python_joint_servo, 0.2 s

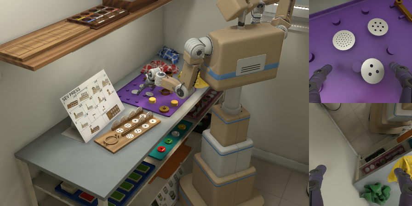R joints -30 143 20 111 -52 33 56, 360 -390 327, 0 0 -100, 0 100 0, 126, tips 0 -74 146, 0 74 147. L joints 7 1 24 92 -18 -65 97, 463 402 46, 55 7 -83, 20 -98 5, 110, tips 0 63 147, 0 -63 147. Torso joints 665. Base. Camera -1530 1181 1285, 78 -33 -53, -39 -92 0
right.servo_j([-0.526, 2.494, 0.348, 1.932, -0.904, 0.570, 0.981])
right.gripper.move(0.126)
right.move_thumb(0.000, -0.074, 0.146)
right.move_index(0.000, 0.074, 0.147)
left.servo_j([0.115, 0.024, 0.410, 1.603, -0.317, -1.131, 1.697])
left.gripper.move(0.110)
left.move_thumb(0.000, 0.063, 0.147)
left.move_index(0.000, -0.063, 0.147)
torso.move(0.665)
base.move(0.000, 0.000, 0.000)

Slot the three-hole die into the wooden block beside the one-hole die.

left.servo_j([0.182, 0.045, 0.265, 1.568, -0.042, -1.291, 1.837])
left.gripper.move(0.096)
left.move_thumb(0.000, 0.057, 0.146)
left.move_index(0.000, -0.053, 0.146)
